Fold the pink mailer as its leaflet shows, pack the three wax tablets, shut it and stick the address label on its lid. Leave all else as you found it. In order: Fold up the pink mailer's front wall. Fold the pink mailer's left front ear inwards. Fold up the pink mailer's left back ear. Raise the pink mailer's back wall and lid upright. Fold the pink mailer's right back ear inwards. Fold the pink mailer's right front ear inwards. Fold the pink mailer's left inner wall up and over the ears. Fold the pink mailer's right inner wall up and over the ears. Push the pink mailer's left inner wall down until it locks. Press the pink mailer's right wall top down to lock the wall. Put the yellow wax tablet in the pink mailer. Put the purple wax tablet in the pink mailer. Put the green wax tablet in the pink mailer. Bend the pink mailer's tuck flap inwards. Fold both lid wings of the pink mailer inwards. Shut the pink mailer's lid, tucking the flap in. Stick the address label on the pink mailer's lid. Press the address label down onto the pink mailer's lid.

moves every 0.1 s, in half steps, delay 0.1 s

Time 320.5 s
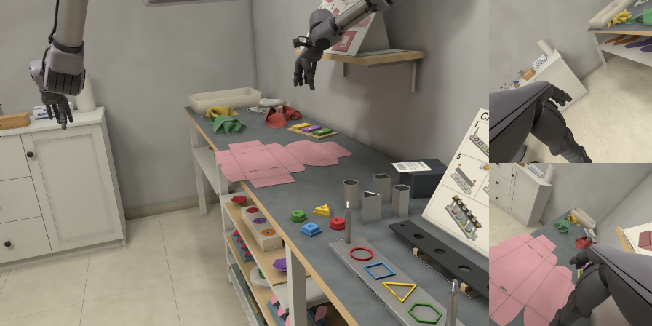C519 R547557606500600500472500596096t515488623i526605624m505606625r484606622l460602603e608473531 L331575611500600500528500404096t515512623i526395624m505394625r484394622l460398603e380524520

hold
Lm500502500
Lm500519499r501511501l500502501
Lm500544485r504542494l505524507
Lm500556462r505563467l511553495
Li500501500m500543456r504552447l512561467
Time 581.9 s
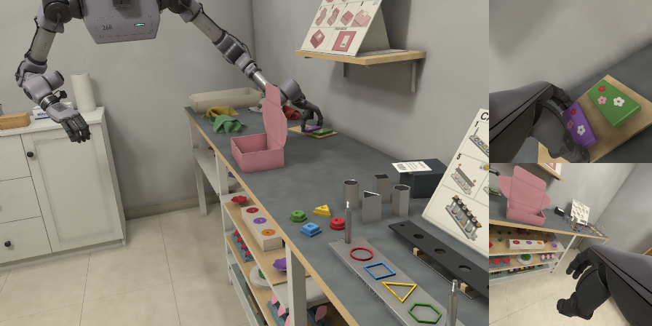C519 R347585598519598504582486445047t515516624i523577625m505578625r486578622l465578609e275538677 L566622709499600508414503449080t515502625i525408626m505407625r489460566l473462559e484533730

Lt500488501i500505501m500507500
Li500505500r500500497
Lr500500497l500500498
Ll500500498
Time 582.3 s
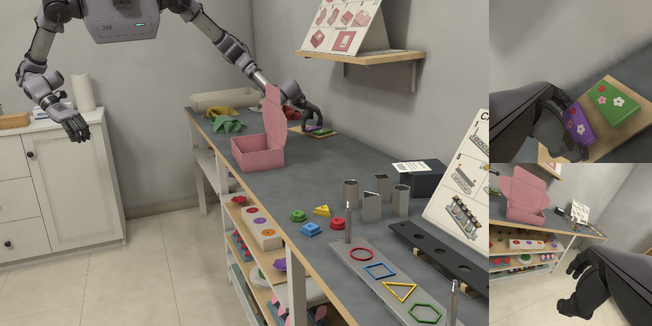C519 R347585598519598504582486445047t515516624i523577625m505578625r486578622l465578609e275538677 L566622709499600508414503449076t515499625i525408626m505408626r489460562l473462556e484533730

Lr500500497l500500498
hold
Lr500499497l500499498
L500496500
L496478499
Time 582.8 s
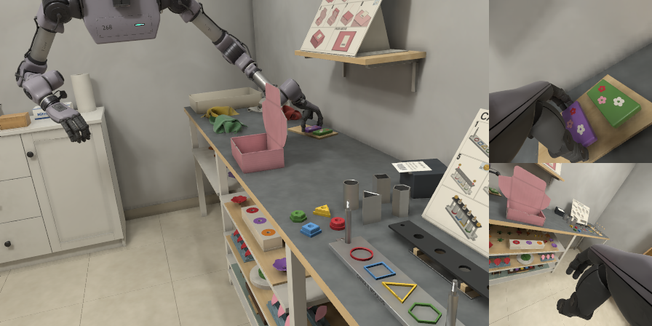C519 R347585598519598504582486445047t515516624i523577625m505578625r486578622l465578609e275538677 L566622709499600508414503449076t515499625i525408626m505409626r488459558l473461553e484533730

L486458500499502499500t501489500r500499498l500499498
L453444504499506499500
L414444507500510500500
L384460503500512503500
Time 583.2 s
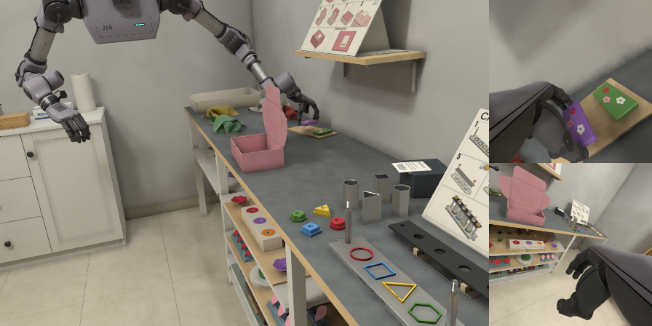C519 R347585598519598504582486445047t515516624i523577625m505578625r486578622l465578609e275538677 L560613710500600507413504451076t515499624i525408625m505408626r488458556l472460551e487524739

L368474496500514503500
L366482482500512503500
L368484473500510503500
L371484465500510503500
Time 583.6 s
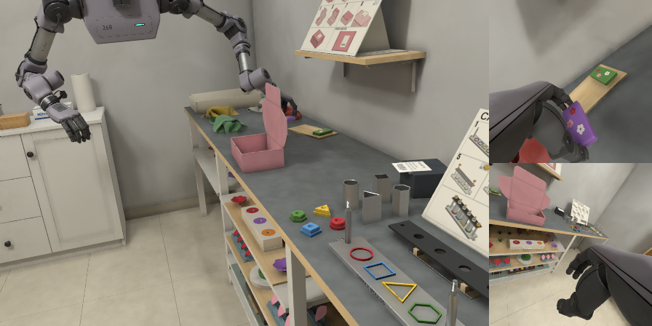C519 R347585598519598504582486445047t515516624i523577625m505578625r486578622l465578609e275538677 L533607707500600508409504459076t515499624i525408625m505409626r488458556l472460551e487509752

L371484465499510501500
L373484463499510501500
L373484460499510501500
L380484450500510500500
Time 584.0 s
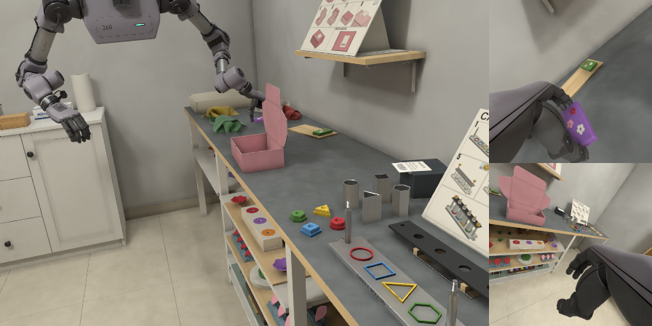C519 R347585598519598504582486445047t515516624i523577625m505578625r486578622l465578609e275538677 L507604699500600507406503466076t515499624i525408625m505408626r488458556l472460551e466521759

L391486433500510500500
L427492407499512501500
L468498383499512501500
L504500371500512500500
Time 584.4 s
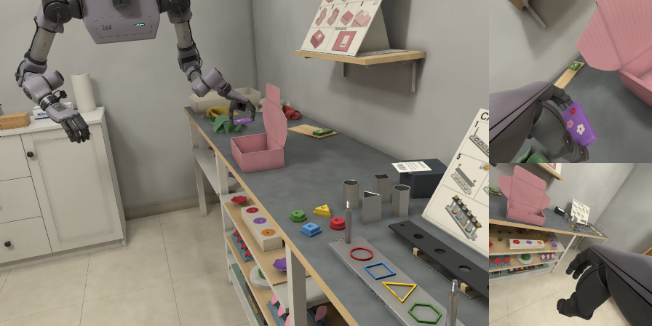C519 R346585598519598504582486445047t515516624i523577625m505578625r486578622l465578609e275538678 L488601683501600507404503474076t515499624i525408625m505409626r488458556l472460551e430541749

L520502367500512500500
L526502367499512501500
L527502371499512501500
L527502371500512500500
